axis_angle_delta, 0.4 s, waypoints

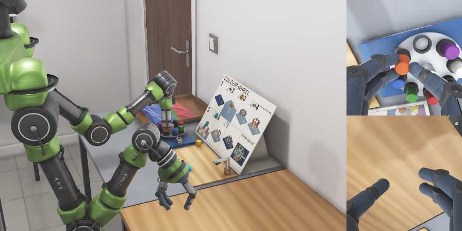R 446 -324 142, 9 0 -100, -77 64 -7, 40, tips 0 -29 145, 12 27 146, -12 28 147. L 657 352 77, -1 -2 -100, 32 95 -2, 11, tips 0 14 146, 12 -15 147, -12 -13 147. Base. Camera 15 -1468 972, 32 86 -40, 93 -36 -2

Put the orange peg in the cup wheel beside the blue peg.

right position: 0.0 0.0 0.0; rotation: 1.00 0.10 -0.01 0.1; gripper: 3.9; thumb: 0.0 0.0 0.0; index: 0.0 -0.1 0.0; middle: 0.0 0.0 0.0
left position: 0.1 -0.1 -0.8; rotation: -0.99 -0.17 0.02 0.7; gripper: 0.0; thumb: 0.0 -0.6 -0.2; index: 0.0 0.6 -0.2; middle: 0.0 0.4 -0.2
base: 0.0 0.0 0.0
